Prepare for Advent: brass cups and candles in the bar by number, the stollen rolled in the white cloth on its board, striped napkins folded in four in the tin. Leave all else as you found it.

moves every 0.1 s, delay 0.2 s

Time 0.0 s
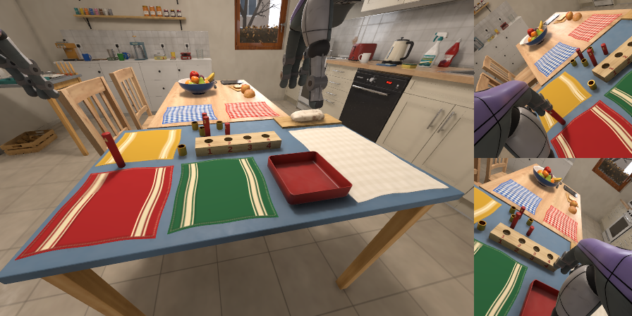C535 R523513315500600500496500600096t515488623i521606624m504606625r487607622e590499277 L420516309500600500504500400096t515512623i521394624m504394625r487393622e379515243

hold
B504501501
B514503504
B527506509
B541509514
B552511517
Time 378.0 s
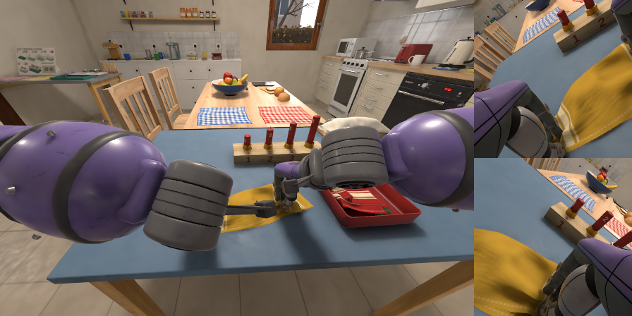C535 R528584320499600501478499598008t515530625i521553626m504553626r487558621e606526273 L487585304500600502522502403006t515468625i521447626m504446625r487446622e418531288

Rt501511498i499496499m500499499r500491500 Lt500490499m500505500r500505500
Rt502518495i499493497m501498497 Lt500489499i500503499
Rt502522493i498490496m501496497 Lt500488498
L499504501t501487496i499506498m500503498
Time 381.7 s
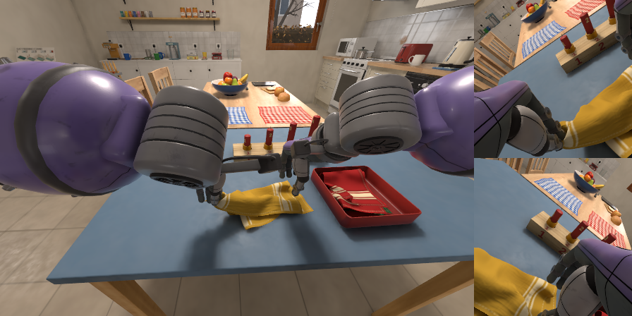C535 R531570321499600501485499599055t515512625i522582626m504581626r486580623e607520270 L488570309500600502515502401000t514459625i523451625m504455625r487453622e417523286

hold
hold
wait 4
R501499500 L500498500
R502497500500501500500 L501494501500501500500
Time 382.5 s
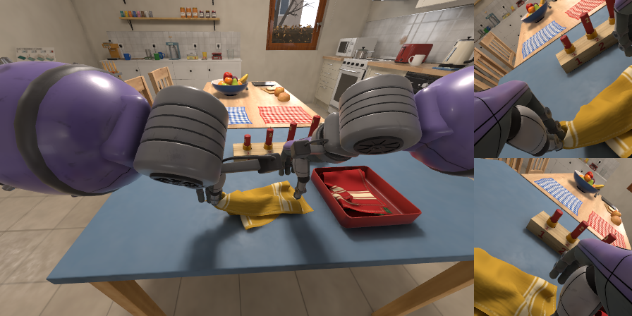C535 R531570321499600501485499599060t515509625i521584626m504584626r488585622e607520270 L488570309500600502515502401000t514459625i523451625m504455625r487453622e417523286

R504494500 L501489502
R506492500500502500500e504504497 L502483503500502500500
R509491500e505508496 L503478504500503500500
R512491499499502500500e506507494 L504473505500503500500
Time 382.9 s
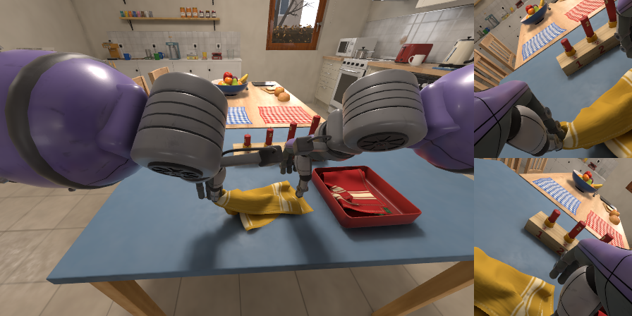C535 R533568321499600501486499599060t515509625i521584626m504584626r488585622e608520269 L489566310500600502514502401000t514459625i523451625m504455625r487453622e417521285

R515490498500502500500 L504470505500503500500
R516490498500502500500 L504468506500503500500
R516491498500502500500 L504468506
R517491498500503500500 L505468506500502500500e504482496
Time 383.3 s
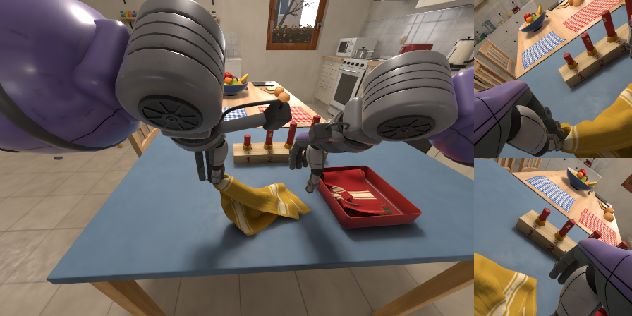C535 R538564320499600501489499599060t515509625i521584626m504584626r488585622e611522266 L490554312500600502509502400000t514459625i523452625m504455625r487453622e417515284

R517492497 L505469506500503500500
R517493497500502499500e508508490 L505468507
R517494497500502499500 L504469507500502500500
R517494497500502500500 L505471506501502500500i496511495
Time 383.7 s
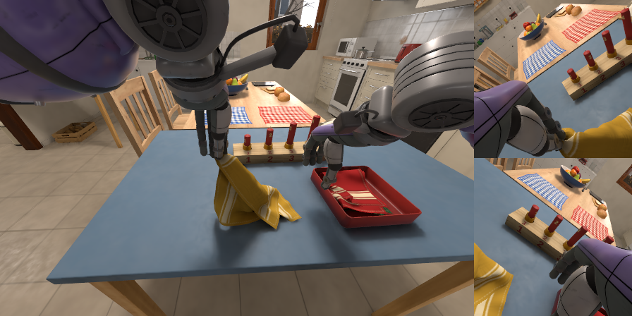C535 R545561319500600501492499600060t515509625i521584626m504584626r488585622e615524261 L492541315500600501506501400000t514458625i523452625m504454625r487453622e420508283

R515494497 L504474505501502500500
R512495498500501500500 L503478504
R509496499 L502483504500501500500i499513495
R506497499499501500500 L502488503
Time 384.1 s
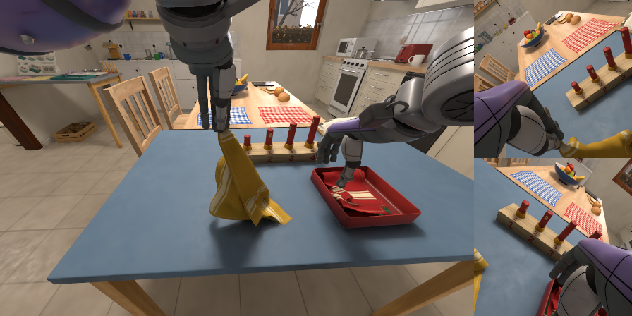C535 R551559318500600501494499600060t515509625i521584626m504584626r488585622e618526256 L494530317500600502504502400000t512457624i520450625m504452626r487453622e423504282

R504499499 L501492502
R503500500500501500500
R501500500
hold
